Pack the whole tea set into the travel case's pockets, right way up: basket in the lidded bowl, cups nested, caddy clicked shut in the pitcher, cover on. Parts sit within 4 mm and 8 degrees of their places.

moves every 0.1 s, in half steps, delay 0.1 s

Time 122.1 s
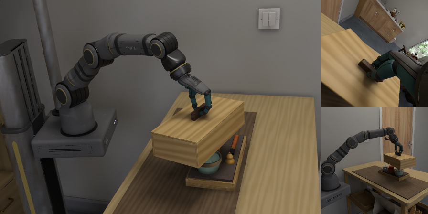C525 R519631519497600505585506448009t513529606i518551605m504550604e439601578

R566520588500462500500
R556530573500474500500
R537534548
R521532528
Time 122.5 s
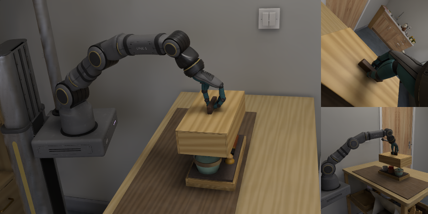C525 R529634532496600504595505468009t513529606i518550605m504550604e443603580

R508524512
R502514505
hold
hold
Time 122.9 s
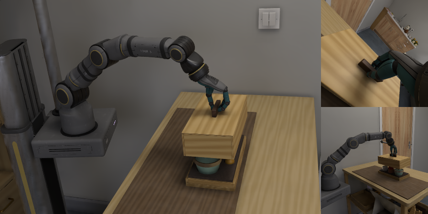C525 R532639536496600504595505471009t513529606i518551605m504550604e443602581

hold
hold
hold
hold
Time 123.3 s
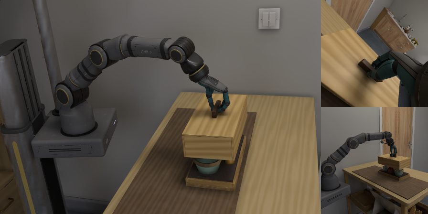C525 R532639536496600504595505471009t513529606i518551605m504550604e443602581

R501508503498498504500
R501518503500496506500
R501530503500496506500
R502536501
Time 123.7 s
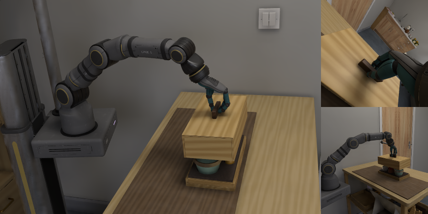C525 R532641536494600504596507471009t513529606i518551605m504550604e443603581

R499542502
R499544502
R500544500
R500542500
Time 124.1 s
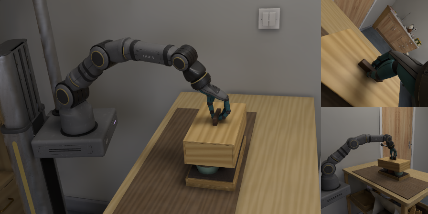C525 R532647536493600504596508472009t513529606i518551605m504550604e444603581

R500538500
R498530499
R498518499
hold
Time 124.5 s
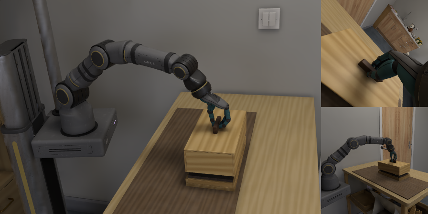C525 R532654536493600504596508472009t513529606i518551605m504550604e444603581

hold
hold
hold
R500502500
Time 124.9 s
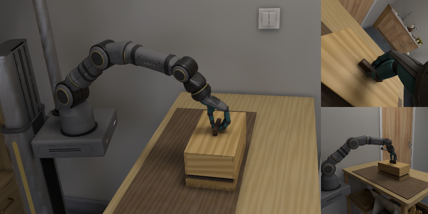C525 R532655536493600504596508472009t513529606i518551605m504550604e444603581

R500506500
R500512500
R499512502
R499512502
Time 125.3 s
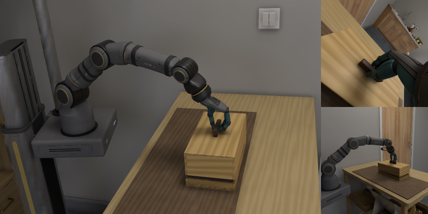C525 R532657536493600504596508472009t513529606i518551605m504550604e444603581

R500512500
R500508500
hold
hold
